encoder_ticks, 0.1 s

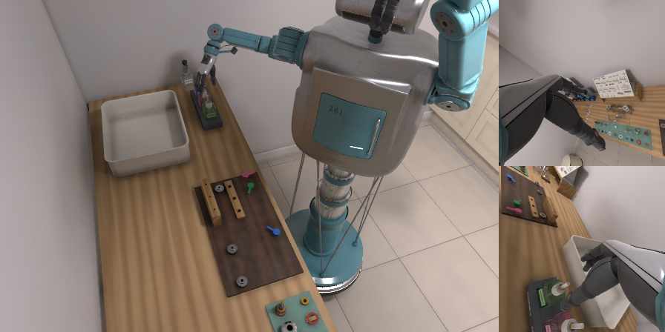R joints -52 19 88 82 97 -85 -77, -37 -631 195, 10 1 -100, 99 -5 10, 78, tips 15 -5 125, 20 99 126, 5 77 123. L joints 152 -9 -60 19 66 -110 27, 415 60 867, 19 0 -98, -98 0 -19, 96, tips 15 12 123, 21 -106 124, 4 -106 125. Torso joints 435. Base. Camera 1007 134 1133, -59 -31 -75, -47 88 0
1459,2262,3045,2982,3152,1079,1173,78,15,-5,125,20,99,126,5,77,123,3782,1950,1369,2266,2804,793,2352,96,15,12,123,21,-106,124,4,-106,125,435,0,0,2048

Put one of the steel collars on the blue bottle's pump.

1459,2262,3045,2982,3152,1078,1173,96,15,-11,123,24,106,124,6,106,125,3782,1950,1369,2266,2804,793,2352,96,15,12,123,21,-106,124,4,-106,125,435,0,0,2048
